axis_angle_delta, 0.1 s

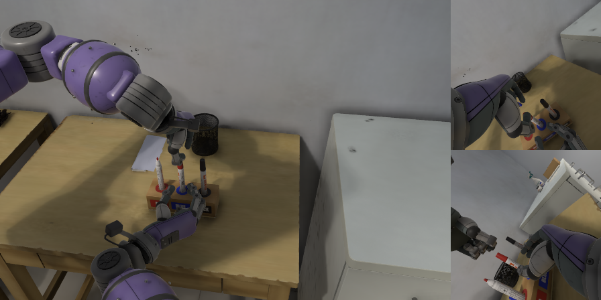R 523 98 840, 55 84 0, 84 -54 -5, 25, tips 15 27 124, 23 67 125, 7 67 125, -10 40 66. L 553 126 907, 1 -1 -100, -74 -67 0, 13, tips 17 -27 106, 17 -67 108, 6 -43 74, -10 -41 66. Base. Camera 279 -439 1428, 43 64 -63, 83 -56 0

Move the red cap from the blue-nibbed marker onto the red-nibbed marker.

right position: 0.0 0.0 0.0; gripper: 2.5; thumb: 0.0 0.0 0.0; middle: 0.0 0.0 0.0; ring: 0.0 0.0 -0.1
left position: -0.9 0.8 0.1; rotation: 0.74 0.68 0.02 0.8; gripper: 1.3; thumb: 0.0 0.1 0.0; index: 0.0 0.0 0.0; middle: 0.0 0.0 -0.1; ring: 0.0 0.0 0.0
base: 0.0 0.0 0.0
